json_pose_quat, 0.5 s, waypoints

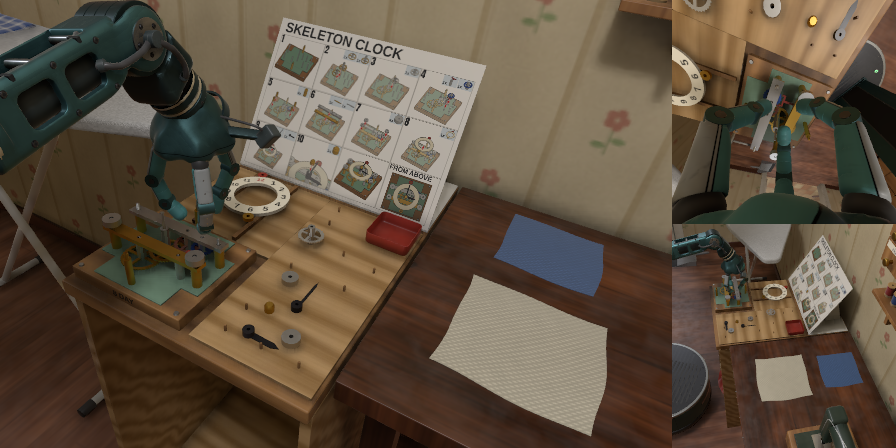R 404 149 882, 1 -1 -100, -97 -23 -1, 34, tips 0 -25 153, 22 13 153, -22 13 153. Base. Camera 169 -356 1263, 56 59 -58, 76 -64 9
{"arm": {"position": [0.404, 0.149, 0.882], "rotation": [0.000, 0.784, -0.621, 0.005], "gripper": 0.034, "thumb": [0.000, -0.025, 0.153], "index": [0.022, 0.013, 0.153], "middle": [-0.022, 0.013, 0.153]}, "base": [0.000, 0.000, 0.000]}

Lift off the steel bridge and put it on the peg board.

{"arm": {"position": [0.394, 0.209, 0.866], "rotation": [-0.002, 0.830, -0.557, 0.002]}}
